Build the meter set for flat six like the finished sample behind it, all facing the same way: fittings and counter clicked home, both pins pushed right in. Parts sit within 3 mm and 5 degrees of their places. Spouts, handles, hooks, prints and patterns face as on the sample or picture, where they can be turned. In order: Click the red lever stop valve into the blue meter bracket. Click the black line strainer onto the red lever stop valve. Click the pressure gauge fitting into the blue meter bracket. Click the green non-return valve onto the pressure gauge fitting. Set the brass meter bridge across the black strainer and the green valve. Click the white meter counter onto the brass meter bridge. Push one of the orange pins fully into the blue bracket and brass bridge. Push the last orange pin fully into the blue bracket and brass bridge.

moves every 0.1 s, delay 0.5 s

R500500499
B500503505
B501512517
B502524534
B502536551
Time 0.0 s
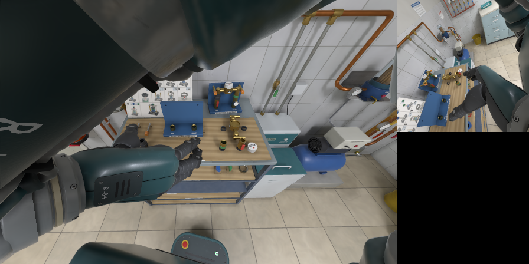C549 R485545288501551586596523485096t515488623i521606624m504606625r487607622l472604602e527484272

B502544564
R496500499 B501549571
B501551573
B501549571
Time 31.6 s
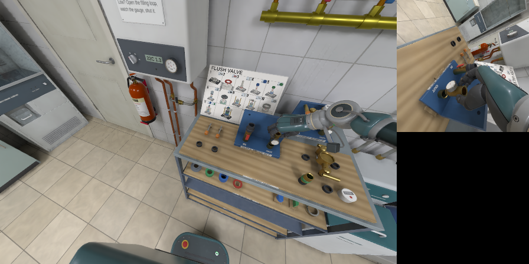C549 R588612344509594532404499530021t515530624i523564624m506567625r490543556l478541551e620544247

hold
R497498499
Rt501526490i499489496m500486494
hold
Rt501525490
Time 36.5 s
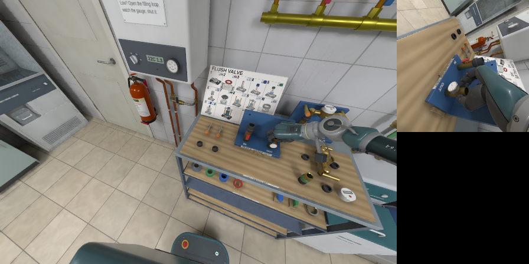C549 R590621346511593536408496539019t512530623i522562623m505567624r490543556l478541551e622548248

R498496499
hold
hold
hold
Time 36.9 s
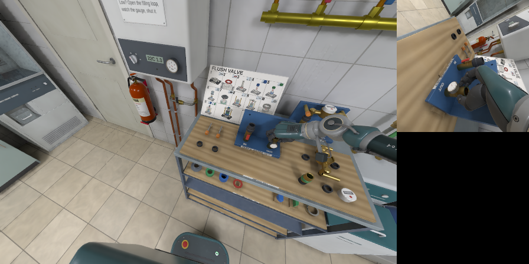C549 R590620345511593534408496539019t512530623i523562624m505567624r490543556l478541551e621548247

Rt504526490i499490497m500486495
Rt501509498i500497499m500495499
R498496499t500499500i500501500m500501500
R498494499t500499500
R499485497t500499500i499502500m500502500
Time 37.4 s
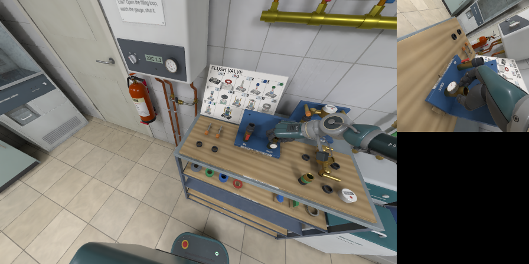C549 R589620344511594533408497539019t513531623i523562624m505568625r490543556l478541551e621547246

R502477493t500501500i499500500m500500499
R509477478500499500500t500498500i500503500m500503500
R517483461500499499500t500495500i500505500r500498503l500500502
R521491450500498499500t501492501i501508501m501506501r500499503l500499503
R522497447t501495500i501505501m501502500r500498507l501498506
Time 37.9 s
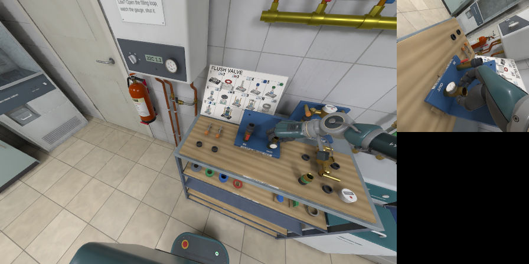C549 R589619344511594533408497539023t514528624i523564624m505569625r490543556l478541551e621546246

R522502448500498499500t501495500i501506501m501503500r500500504
R522504449i500503500m501500500r500499502l500500503
R521506451499498499500t501496500i500504500m500502500r500500502l500500502
R519508455499499499500l500500502e490520456
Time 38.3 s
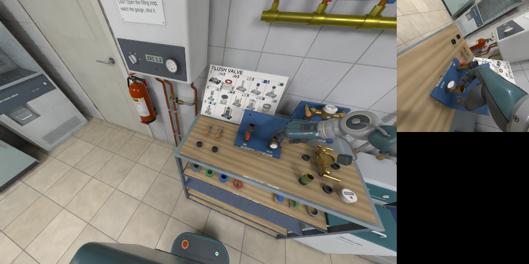C549 R594610333512593534407498538030t513525624i523568624m505572625r490542557l478541552e623546235

R515511467499499499500i500502500r500500502
R509511480r500500502
R504508491l501500501
hold
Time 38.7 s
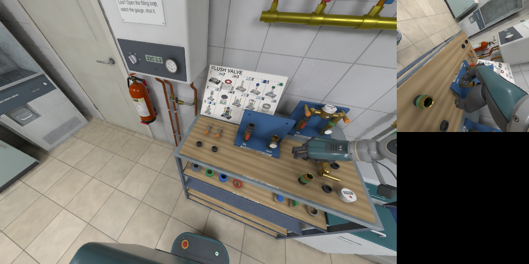C549 R603611313512593535407498535040t514520624i524574625m506575625r490541562l478540557e623553213

R499500499r500499501
hold
R499501499
R500509502
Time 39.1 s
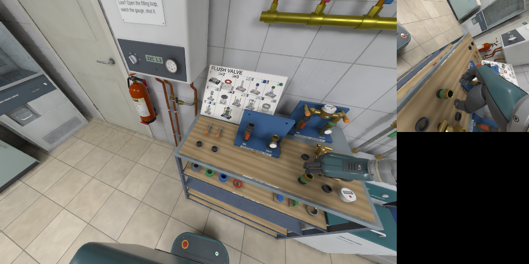C549 R609615301512593535406499534044t515518624i524576625m506576625r490541565l478539559e620559200

R501519504501499499500t500502500i500498500m500498500
R502524505t500505500
R501523504t500502500
R500519503t500506500i500494500m500494500
R499514501t500510500i500489500m500488500
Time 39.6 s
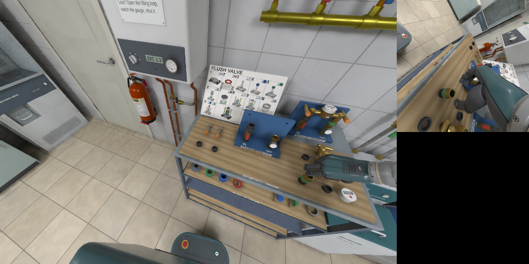C549 R609616301512593534406500534044t515517624i524576625m506576625r490540566l479539559e620559200

R499507500t500510500i500488500m500488500
Rt500506499i500497499m500497499
Rt502518494i499495497m500495496r500500498l500500498
Rt504532487i498489495m500489493r500500497
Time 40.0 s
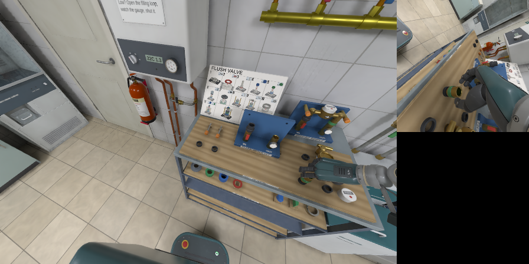C549 R610625303512593535406500534039t515521624i524574625m506574625r490540566l479539559e621557203

Rt504533485i498484495m500485493l500500497
Rt504533486i497481494m499482493r500500497
R498493500r500500497l501501498
R498483500l501501498
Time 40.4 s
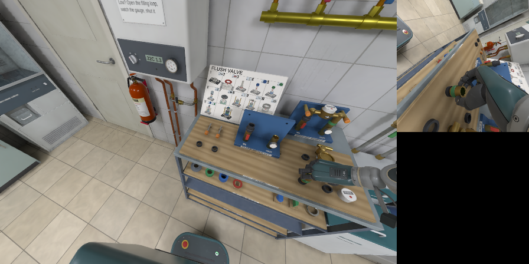C549 R610628304512593535406500534025t515526624i524566625m506566625r490540566l479539559e622557205

R495473507500500500500r500500497l501501498
R489466517
R484466529499500501500t502531486i498483494m501485493r500501497l500500498
R480469537498500501500t501531487m501486494l500500498
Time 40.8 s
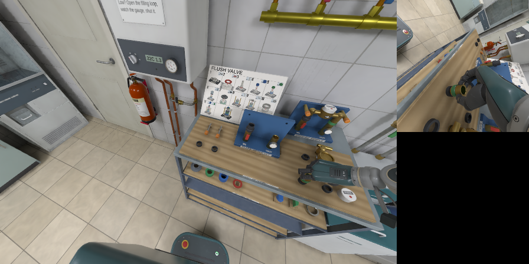C549 R610628304513593535406500534021t516530623i524566625m506566624r490540562l479539556e622557205

R478474540
R477476541499500500500t501530488i498483495r499501498l500501498
R477478541499500501500
R477479542499500501500
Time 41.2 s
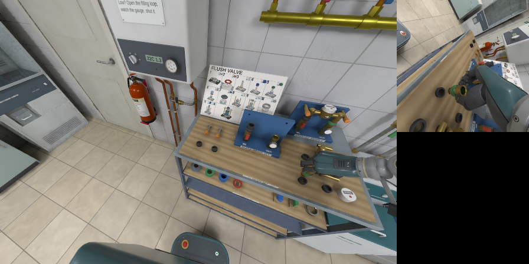C549 R608618308512593535406500533021t517530624i523566625m505565624r490540559l479541554e622556206

R477483541t500529488i498484495m500486494r500502499
R478485539499501500500t500528489m500487494
R482491532t500527489i498485495
R487499521500500501500
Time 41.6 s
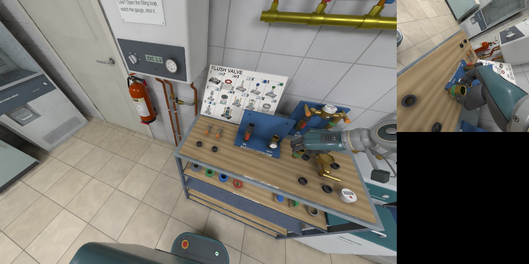C549 R600607324511594532406500533021t517530624i523566625m506565625r490541557l479541552e624549222

R493503510
R497502503500500500500
hold
hold
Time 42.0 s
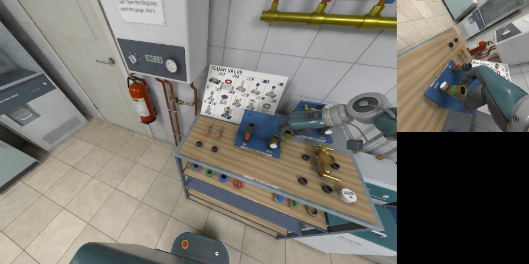C549 R591601341511595530406500534021t515529623i524566625m506566625r490543556l478542551e622543240

hold
R499500499
R499502499501500501500
R499503499
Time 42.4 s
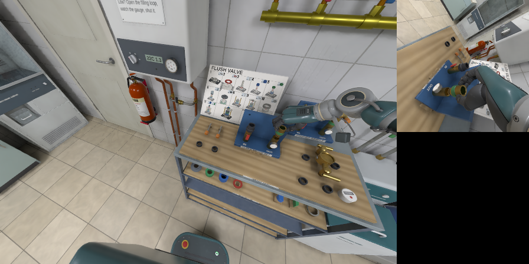C549 R589602345510595529406499534021t515530623i524566625m506566625r490543556l478542551e620542247

R499504499500500502500t501526490
R499504499
R499504499
R499504499
R499505499
R498506499t502531487i498483494m500484493
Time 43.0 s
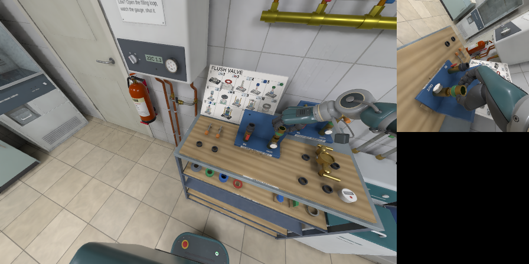C549 R589603345509595530406498534021t515530623i524566625m506566625r490543556l478542551e621543246

R498505499t503533486i498482494
R499506498m499483493
R499507498
R499507499t504533485m499483492
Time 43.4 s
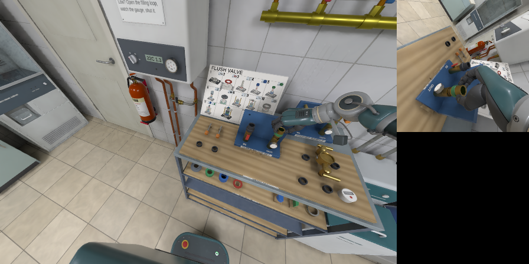C549 R589605345508595530406497534021t515529623i524566625m506566625r490543556l478542551e621544247

R499507499500501500500
R499509498
R500510498500502500500
R500511498
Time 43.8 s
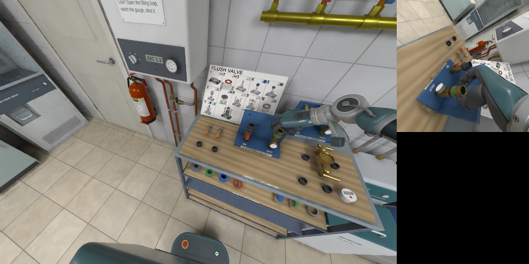C549 R589607345508595530406497534021t514530623i525565625m507566625r490543556l478542551e621545247

R500511498
R500512497499501499500
R500515497t507533485m499483493
R500517497498501499500t506534485i497484494
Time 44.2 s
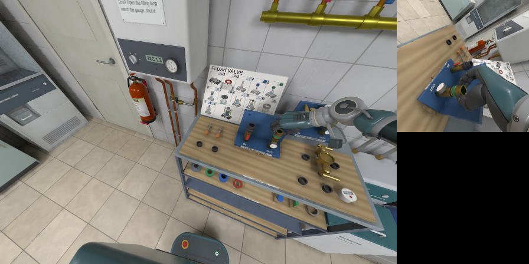C549 R589609346508595530406497535021t513530623i525565625m506566625r490543556l478542551e621545248

R501518497498501500500
R501520497498501500500
R501522497498501499500
R502524497497501499500
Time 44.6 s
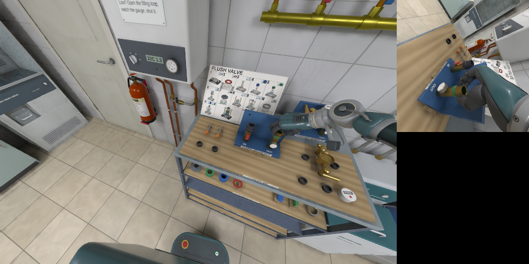C549 R590610346508595531407496536021t513529623i525564625m506566624r490543556l478542551e621546247

R500501502500500500500
R500500502
hold
hold
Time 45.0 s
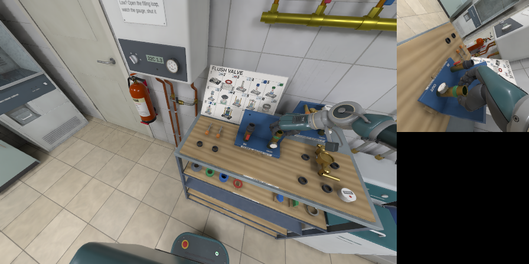C549 R590611346508594532408495538020t511529623i524564624m505566624r490543556l478542551e622546248

hold
hold
R499500500
R499497500
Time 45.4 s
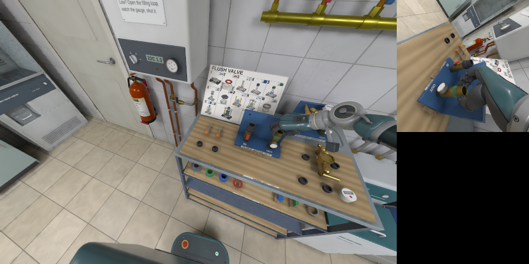C549 R590610346508594533408494539020t511529623i525564624m505566624r490543556l478542551e622547246

hold
hold
R499497500t504526490i497488496m500487495
Rt501509498i499496499m500495499
R499496500t500499500i500501500m500501500
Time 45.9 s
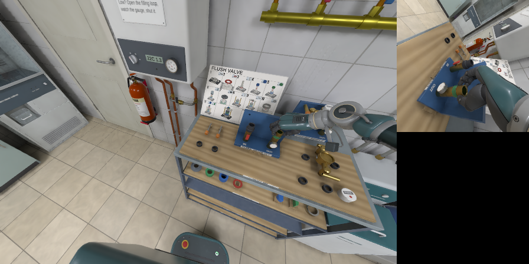C549 R590610346508594532408495538020t512529623i525564624m505566624r490543556l478542551e621546246

R499494500t500499500i500501500
R500485500t500499500i500502500m500502500
R503476498500502500500t500501500i500499500m500500499
R515477493500508500500t500497500i500502500m500503500
R527486487500514501500t501495500i499504500m500504500r500499502l500499501
R535498483501517501500t502489501i499511501m500509501r500497503l501497503
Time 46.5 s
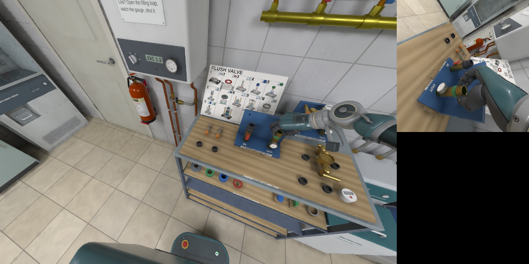C549 R589610346508594532408495538023t512528623i525565624m506567625r490543556l478542551e621546246

R538506482501518501500t502496501i499504501m500503501r500499505l500498505
R538510483500518502500t502493500i499507500m501506500r500499504l500499503
R537509484498518503500t501498500i499502500m501502500r500501505l500500502
R536510484497518505500t501492500i500508500m500507500r500499505l500501503
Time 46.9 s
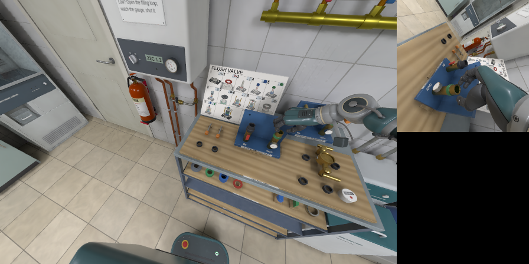C549 R592603345510594532410495542025t512527623i525567625m506568624r490543556l478542551e622544242

R535509485496517506500t501498500i500501500m500502500
R534509485494516507500t500493500i500506500m500506500r500499503
R532508486493515507500t500498500i500501500m500502500l501500501e500500498
R531509487492515507500t500493500i500507500m500507500e500499501
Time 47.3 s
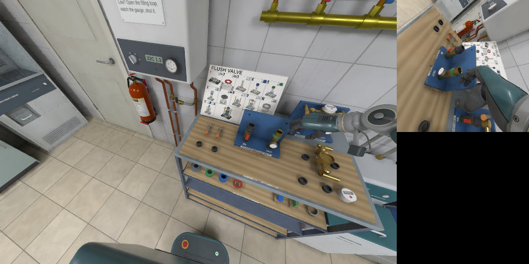C549 R608604338515594529423493563040t514519624i524575625m506575625r490541560l478539555e624547231

R530509488492515507500t500498500i500502500m500502500e500499504
R528510489492514507500t500494500i500506500m500506500l500499501e500500507
R526511489492512506500t500498500i500501500m500501500e500500509
R519513492494509504500t500495500i500504500m500504500e500501510
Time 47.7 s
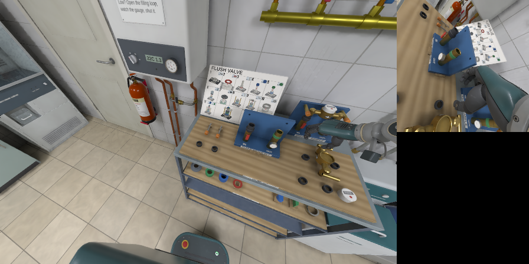C549 R623608332513597520441491580051t515514624i524580625m506580625r490540565l478540558e624549225

R511512494496506503500i500503500e500502508
R504508497e500502506
R500502498e500500504
hold
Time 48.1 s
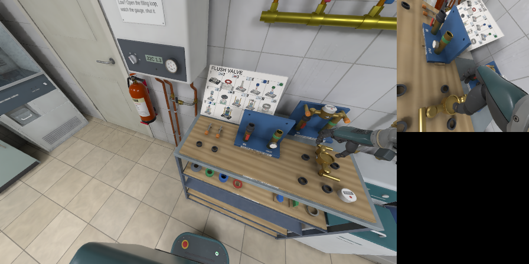C549 R635612327505600507460495591061t515509624i524585625m506585625r490540566l479540559e624549225

hold
R498509501
R498520502500500499500t500502500i500498500m500499500
R498526502t501505500m500498500r500500499
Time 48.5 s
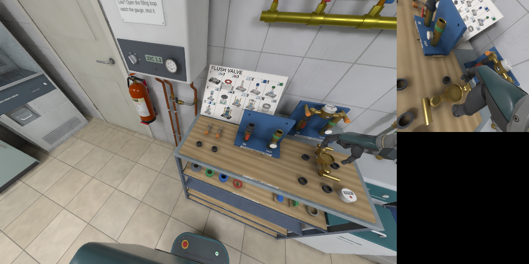C549 R641617324499600500469500595070t515504624i524589625m506589625r490540566l478539559e624549228

R499523501t500503500r499500500
R499518499t500505500i500495500m500495500r499500500
R498514498t500505500m500495500r500500501
Ri500495500m500495500
